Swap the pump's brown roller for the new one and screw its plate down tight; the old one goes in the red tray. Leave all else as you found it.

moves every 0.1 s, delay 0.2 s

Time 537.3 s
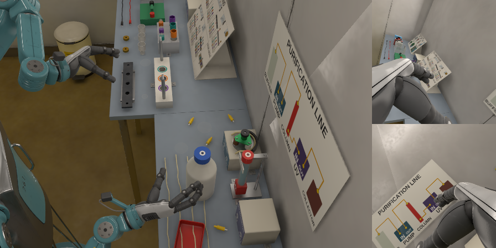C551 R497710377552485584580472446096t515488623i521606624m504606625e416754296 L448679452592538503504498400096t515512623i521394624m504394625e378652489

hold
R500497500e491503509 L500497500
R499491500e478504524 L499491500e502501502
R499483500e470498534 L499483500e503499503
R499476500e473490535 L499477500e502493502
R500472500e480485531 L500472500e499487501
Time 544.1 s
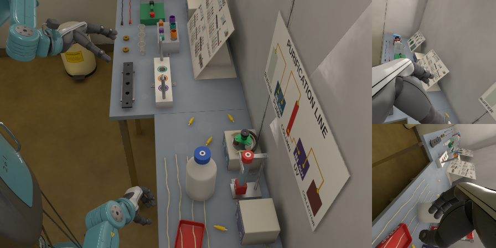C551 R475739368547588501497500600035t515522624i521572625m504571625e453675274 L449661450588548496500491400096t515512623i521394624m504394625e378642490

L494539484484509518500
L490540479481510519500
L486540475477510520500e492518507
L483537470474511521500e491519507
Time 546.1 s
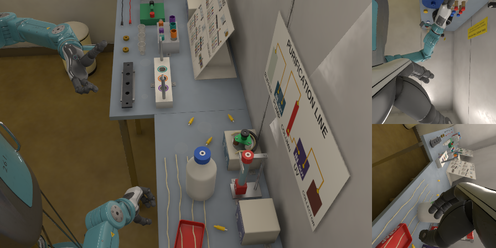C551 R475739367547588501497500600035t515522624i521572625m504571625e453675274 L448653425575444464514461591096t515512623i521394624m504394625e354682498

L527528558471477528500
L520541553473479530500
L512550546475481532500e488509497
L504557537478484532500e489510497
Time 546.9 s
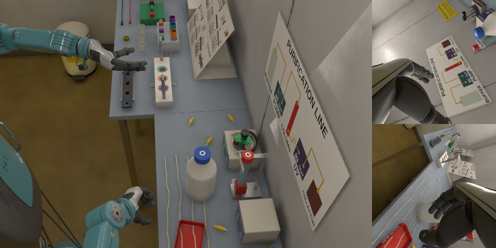C551 R475739367547588501497500600035t515522624i521572625m504571625e453675274 L462687467590525536459522588096t515512623i521394624m504394625e344690496

L475547499486498527500e492504498
L474540495487500525500e493504498
L474533492489501522500e494503498
L474528491490502520500e494503499
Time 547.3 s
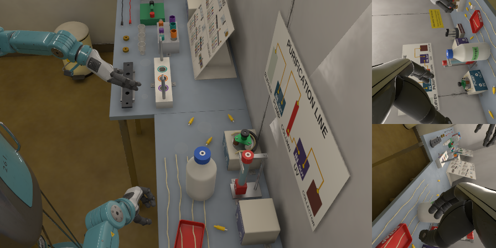C551 R475739368547588501497500600035t515522624i521572625m504571625e453675274 L452710468570565530446521582096t515512623i521394624m504394625e339693495

L476523491491502517500e495502499
L479517492493502514500e496502499
L483512493494502511500e497501499
L487508494495502508500e498501499
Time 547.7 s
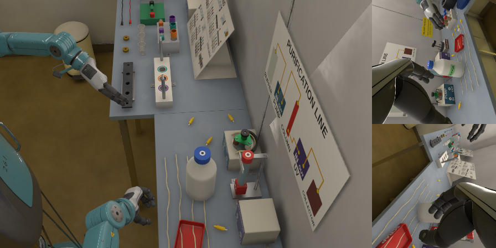C551 R475739367547588501497500600035t515522624i521572625m504571625e453675274 L441721464550585518443517580096t515512623i521394624m504394625e337694494

L491506496497502505500
L495503498498501503500
hold
hold
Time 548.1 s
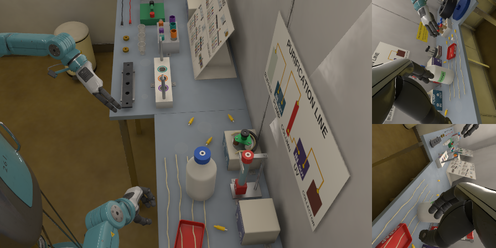C551 R475739367547588501497500600035t515522624i521572625m504571625e453675274 L435725461542590511444516581096t515512623i521394624m504394625e335694494

hold
B504502497
B512505491
B523510484
B534514476
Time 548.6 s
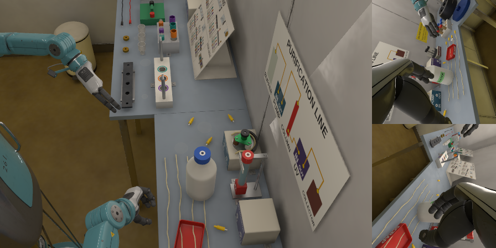C551 R475739367547588501497500600035t515522624i521572625m504571625e453675274 L435725461541591510443516581096t515512623i521394624m504394625e336694495

B543518470
B549520465
B554522461
B559524458
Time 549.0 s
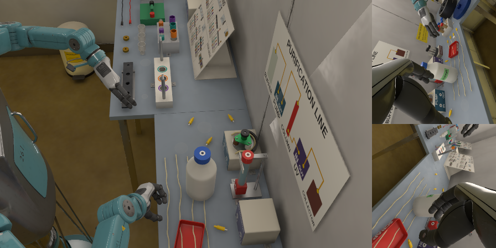C551 R485739371547588498504500600035t515522624i521572625m504571625e456675279 L451725467542591508449516585096t515512623i521394624m504394625e354694507

B561524457
B561524457
B559524458
B555522460
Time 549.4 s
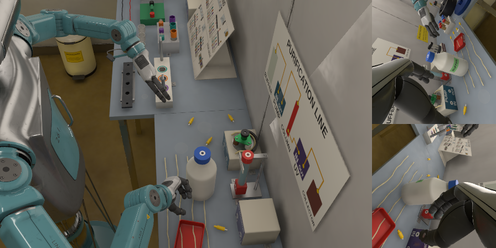C551 R500739375547588493515500599035t515522624i521572625m504571625e462675288 L477725475542591503459516590096t515512623i521394624m504394625e390694527

B550520464
B543517470
B534514476
B524510482
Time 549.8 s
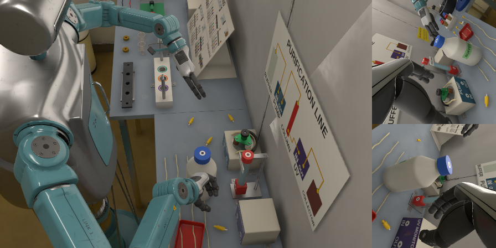C551 R519739377545588487527500596035t515522624i521572625m504571625e470675295 L508725479542591498470516594096t515512623i521394624m504394625e427694541

B514506489
hold
hold
R500501500500497500500 L506504492500500503500t500499500i500501500m500501500 B500500500
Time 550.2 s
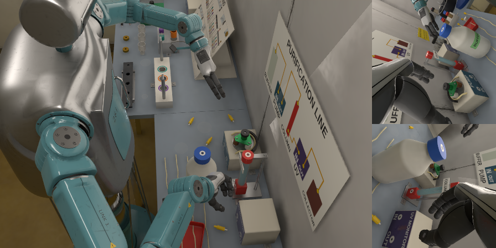C551 R529740378544588484534500594035t515522624i521572625m504571625e473675299 L525725480542591495477516596096t515512623i521394624m504394625e445694547

R503503502500493500500 L515509484501500506500t500494501i500506501m500507500
R507506504500488500500 L526516475501500510500t500489501i500511501m500512500
R508507504500485500500 L531519468502500513500t500485501i500514501m500512500
R507506504500484500500 L532520464502500514500t500487500i500512500m500512500
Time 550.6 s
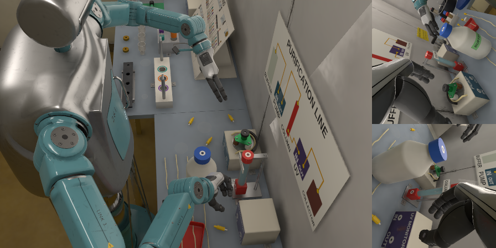C551 R529740378545588486529500596035t515522624i521572625m504571625e474675299 L528727477538592495477515596096t515510623i521397625m504395625e450697543

R507506504500485500500 L532521464502500514500t500488500i500511500m500512500
R507505504500487500500 L533523465502499514500t500487500i500511500m500512500
R505503503500491500500 L532524467502499514500t500488500i500512500m500512500
R502501502500495500500 L525522472502500512500t500495500i500505500m500505500
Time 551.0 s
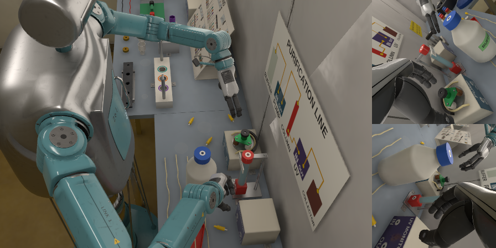C551 R532743380547588496508500600035t515522624i521572625m504571625e477672300 L541736463519598497475508596067t515494624i521412625m504411625e470702526

L518520480502500508500t500497500i500505500m500505500
R500500500 L510519490501500504500t500501500i500501500m500501500
L504519497t500490499i500508499m500504499
L500516501t500499500i500501500m500502500
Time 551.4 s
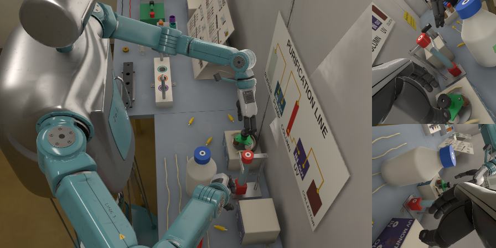C551 R534743381547588500499500600035t515522624i521572625m504571625e479671301 L551745451501600500474500596048t515484624i521422626m504421625e484700508

L499513501t500491499i500507499m500504499
L500508501t500503500i500497500m500500501
hold
hold
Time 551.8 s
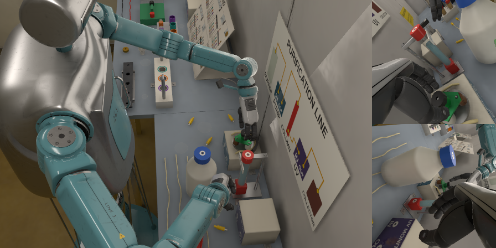C551 R534743381547588500499500600035t515522624i521572625m504571625e479671301 L552752451500600500474500596039t515480624i521427625m504424625e484701504

hold
hold
L500499500500499500500t500495500i500504500m500506499
hold
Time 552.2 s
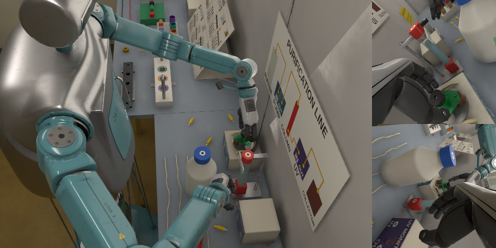C551 R534743381547588500499500600035t515522624i521572625m504571625e479671301 L552752451500600500474500596043t515482624i521424625m504424626e484702504

L501500500500499500500i500504500m500506499
L501500500500499500500t500497500i500504500m500505500
Lt500497500i500504500m500504500
L500500500500499500500t500497500i500504500m500504500
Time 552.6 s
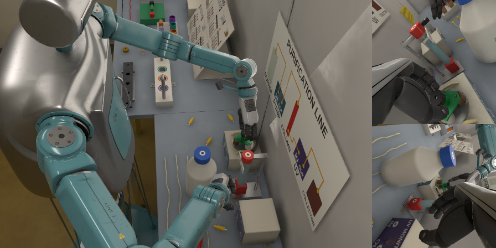C551 R534743381547588500499500600035t515522624i521572625m504571625e479671301 L552752451500600500472500596033t515478624i521428625m504430625e484702504

Lt500497500i500504500m500504500
L500500500500499500500t500497500i500504500m500504500
L500500500500499500500t499497500i500504500m500499500
L500500501500495500500t499501500i500499500m500501500
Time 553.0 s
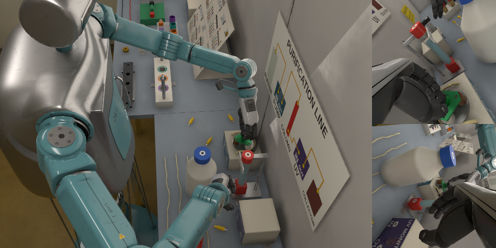C551 R534744381547588500499500600035t515522624i521572625m504571625e479671301 L552752451500600500471500596026t516474624i521433625m504434625e484702505

L499501501500478500500t500493499i500504499m500503499e487512509
L499501500500459500500t501486496i500509497m500506498e477523510
L500500500500448500500t501488497i499509498
L500500500500445500500t502486496i499510497m500506498
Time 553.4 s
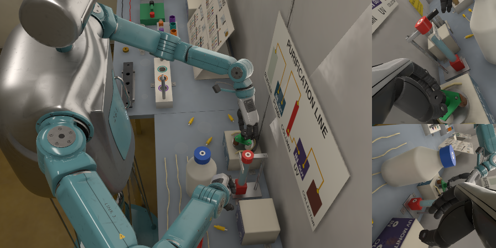C551 R534743381547588500499500600035t515522624i521572625m504571625e479671301 L552752451500600500452500588024t515473624i521433625m504434625e482704506

L500500500500444500500t502485496i499511497m500507498
L500500500500443500500t502483495i499513496m500508497
L501500500500443500500t502482494i499514496e498513462
L501500500500442500500m501508497
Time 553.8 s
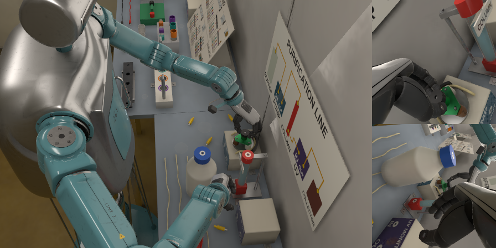C551 R534744381547588500499500600035t515522624i521572625m504571625e479671301 L552752450500600500404500528022t515471624i521434625m504435625e474713505

L501500501501442500500t501483495i499512497m501507498
L500500500501443500500t500488497i500508498m501505499e516489453
L499501500501443500500e527474462
L500501500501445500500t501485496i499510497m500506498e532463465
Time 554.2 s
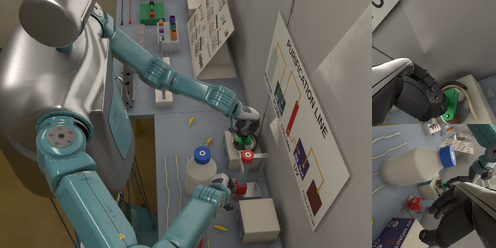C551 R534743381547588500499500600035t515522624i521572625m504571625e479671301 L553752450500600499414499448022t516472624i521434625m504435625e474717486

L500500501500461500500t501483495i499512496m500507497
L499500501500483500500t501481494i499513496
hold
hold
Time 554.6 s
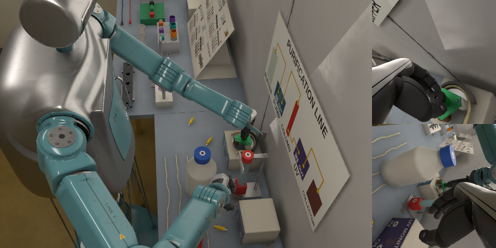C551 R534744381547588500499500600035t515522624i521572625m504571625e479671301 L553752450500600500463500407022t515472624i522435625m504436625e485706472

L500500500500500500500
hold
hold
hold
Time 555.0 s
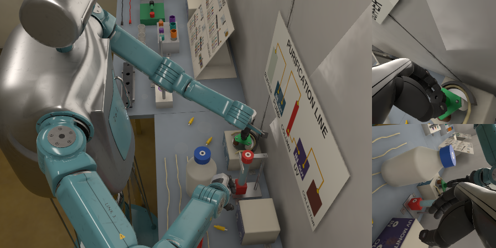C551 R534744381547588500499500600035t515522624i521572625m504571625e479671301 L553752450500600500464500407022t515472624i522435625m504436625e485705471

L500500500500500500500
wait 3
L499500500500501500500t501484495i499510497m501505498
L500500501500506500500t500494498i499504499m500502499e501501510
L500499501500525500500t500501500i500499500m500499500e502504536
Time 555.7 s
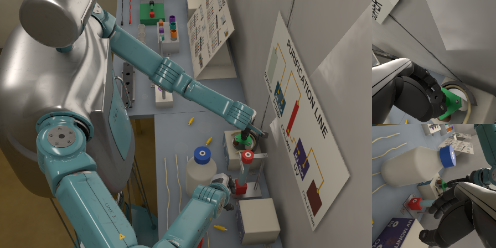C551 R534744381547588500499500600035t515522624i521572625m504571625e479671301 L553752450500600500465500406022t515472624i522435625m504436625e485705471

L500500501499545500500t500501500i500499500
L499500500499555501500t500501500i500498500m500498500e492507562
L498501500500558501500t499501500i500497500m500497500
L499500500500559500500t499504500i500495500m500494500
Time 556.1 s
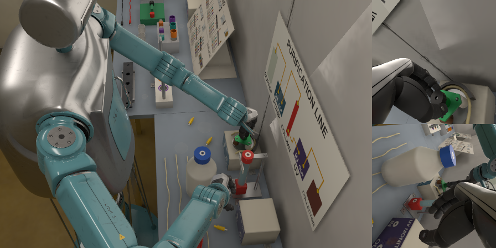C551 R534744381547588500499500600035t515522624i521572625m504571625e479671301 L553752450501600500436500423025t516474624i522434625m504435625e485707483

L499500500500559500500t499504500
L500499500499558500500
L500498500499557500500t500501500
L500498500499554500500i499500500
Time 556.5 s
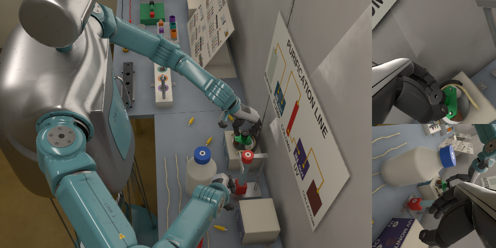C551 R534743381547588500499500600035t515522624i521572625m504571625e479671301 L552753451499600501400499495033t515477624i522429625m504429625e480706505

L501498500499550500500
L502498501498546500500
L502498501499545500500
L502499500499542499500
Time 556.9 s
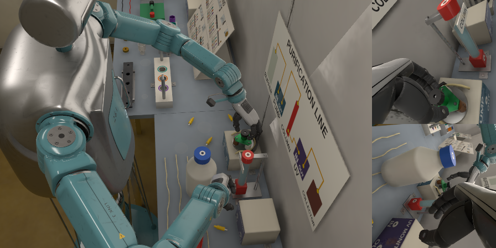C551 R534743381547588500499500600035t515522624i521572625m504571625e479671301 L552753451499600502425498566035t515478624i521428625m504428625e482698515

L501498499498529499500
hold
hold
L500500500
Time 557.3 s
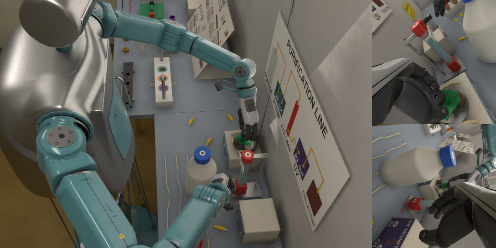C551 R534744381547588500499500600035t515522624i521572625m504571625e479671301 L552752451500600500471500596035t515478624i521428625m504428625e487695509

hold
Lt500496500i500504500m500505500
hold
Lt500496500i500504500
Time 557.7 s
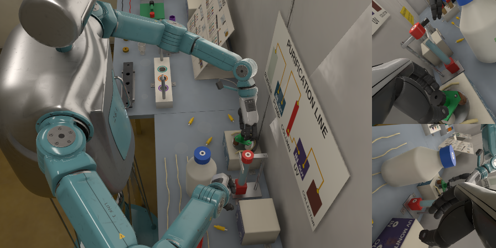C551 R534744381547588500499500600035t515522624i521572625m504571625e479671301 L552752451500600500473500596035t515478624i521428625m504428625e487695509

L500500500501499500500t500497500i500504500m500505500
Lt500497500i500504500m500505500
L501500500500499500500t500497500i501500500m501500500
L500500501500491500500t500496499i500502499m501501499
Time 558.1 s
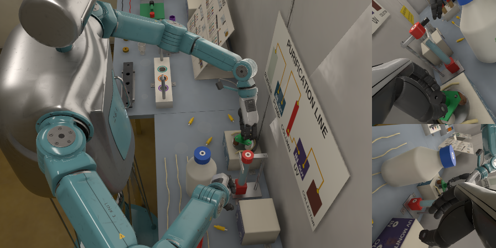C551 R534743381547588500499500600035t515522624i521572625m504571625e479671301 L552752451500600500472500596026t515474624i521433625m504434625e487695509

L500501501500475500500t501490497i500506498m500502498
L500501500500462500500t501489497i499508498m500504498e486509519
L499500500500456500500t501491498
L500500500500454500500t501490498i499508498m500504499
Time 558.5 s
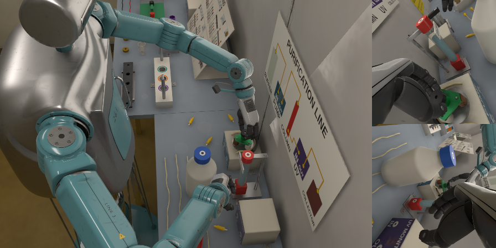C551 R534744381547588500499500600035t515522624i521572625m504571625e479671301 L552752451500600501457499590024t515472624i521433625m504434625e485695512

L500500500500452500500t502489497i499509497m500505498
L500500500500448500500t502488497i499510498m500505499
L501500500500444500500
L501500500500442499500
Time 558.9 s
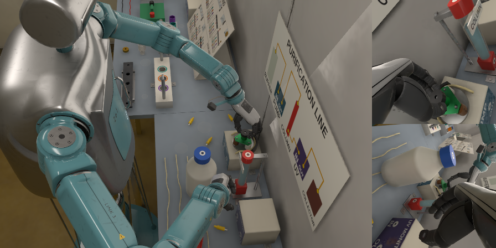C551 R534744381547588500499500600035t515522624i521572625m504571625e479671301 L552752450499600501412499547023t515471624i521434625m504434625e481700514

L501500500500442499500
L501501501500442500500
L501501501501442501500e512496442
L500501500501442501500t502488497i500507498m500503499e516483442
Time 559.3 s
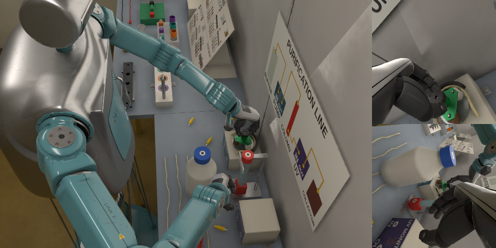C551 R534743381547588500499500600035t515522624i521572625m504571625e479671301 L553752450500600499405500468022t515472624i521434625m504435625e481708499

L500501500501451500500t502486496i500508497e516476453
L500500500501472500500
Lt502487496
Lt501491498i499506499m501502499
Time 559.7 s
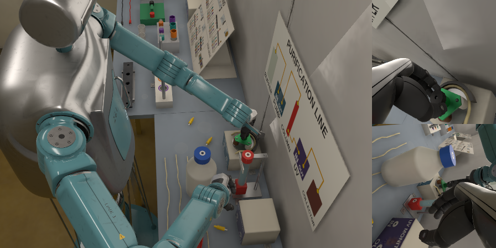C551 R534743381547588500499500600035t515522624i521572625m504571625e479671301 L553752450500600500456499410022t515472624i521435625m504435625e487703477

L500500501t501492498
Lt501493498i499505499
Lt500497499i500502499m500501499
L500500500500502500500t500499500i501500500m499500500e502498506
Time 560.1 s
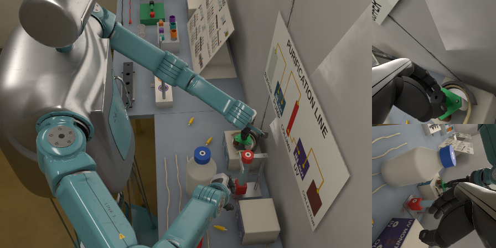C551 R534744381547588500499500600035t515522624i521572625m504571625e479671301 L553752450500600500463500407023t515473624i521434625m504435625e488701474

L500500500499519500500t500501500i500499500m499499500e501502527
L500500500499541500500t500501500i500498500m500498500
L499501500500554500500t500502500i500497500m500497500e492506560
L498501500500558500500t499503500i500496500m500496500
L499500500500559500500i500498500
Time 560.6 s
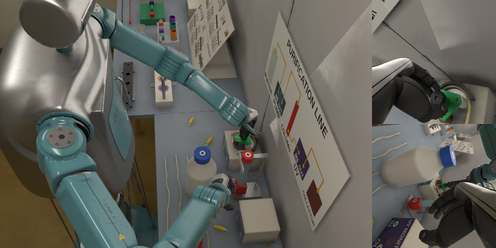C551 R534743381547588500499500600035t515522624i521572625m504571625e479671301 L553752450500600500439500420026t516474624i521433625m503434625e488703484

L499499500499559500500i500499500m500497500
L499499500499558500500t500501500i500499500
L500499500499558500500t500501500
L500499500499553500500
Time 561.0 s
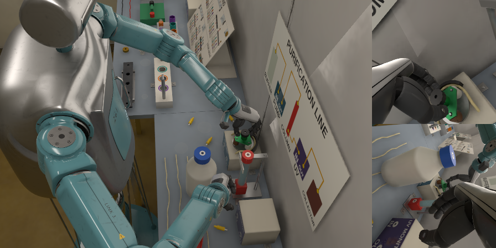C551 R534744381547588500499500600035t515522624i521572625m504571625e479671301 L552753450499600501400499491032t515477624i521430625m503430625e484701507

L501499501499546500500i500499500
L502499501499542500500
L502498501499541499500
L501499500499541499500
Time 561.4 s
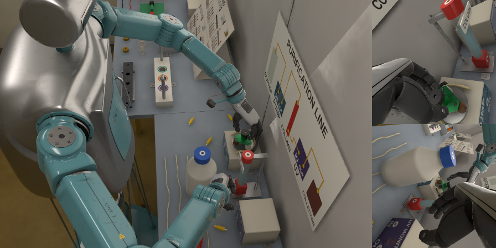C551 R534743381547588500499500600035t515522624i521572625m504571625e479671301 L552753451499600501421498562034t515478624i521429625m503429625e483694517

L501499499499537500500
L500499499499522500500
hold
hold
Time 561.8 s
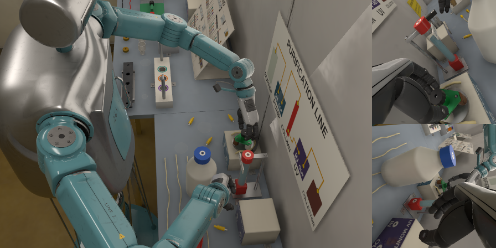C551 R534743381547588500499500600035t515522624i521572625m504571625e479671301 L552752451500600501461499592034t515478624i521428625m503429625e488692511

L500500500
R500500500 Li500501500m501501500
Lt500496500i500505500m501505500
hold
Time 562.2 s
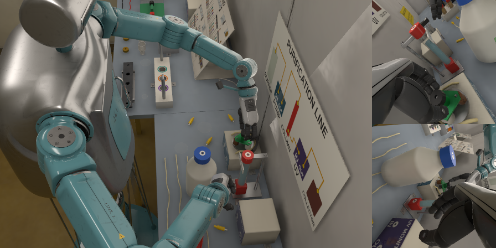C551 R534743381547588500499500600035t515522624i521572625m504571625e479671301 L552752451500600500473500596034t515478624i521428625m503429625e488692510

L500500500500499500500i500505500m500505500
Lt500497500m500505500
Lt500497500i499500500
L500500500500499500500t500501500i500502500m499500500
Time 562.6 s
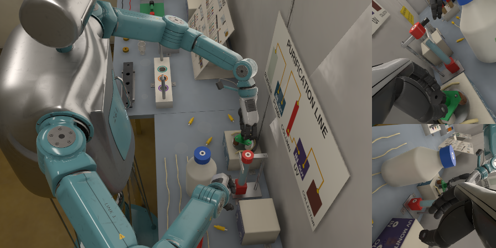C551 R534743381547588500499500600035t515522624i521572625m504571625e479671301 L552752451500600500473500596027t515474624i521432626m504433625e488692510

L500500501501487500500t500495499i500506499m500501499
L500501501501472500500t501490498i500509498m500503499
L499501501500462500500
L499500500499459500500t502489497i499508497m500504498
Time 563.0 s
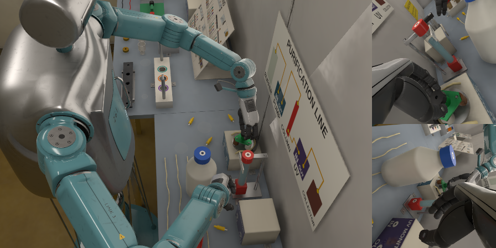C551 R534744381547588500499500600035t515522624i521572625m504571625e479671301 L552752451500600501466499594025t515474624i521433626m504434625e488692511

L499501500499459500500t502488497i499510497m500505498e491510505
L500501500500458500500t502487497
L500500500500452500500
L500500500500445500500
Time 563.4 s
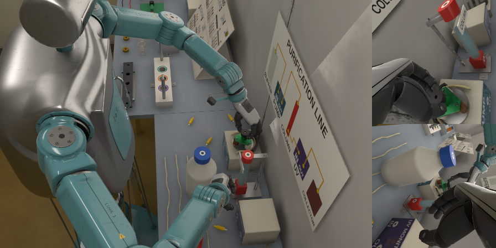C551 R534743381547588500499500600035t515522624i521572625m504571625e479671301 L552752451500600500417499556023t514472624i521434625m504435625e484693517

L501500500500442500500i499511497
L501500500501441500500e508514454
L501500500501442500500
L501500500501442500500
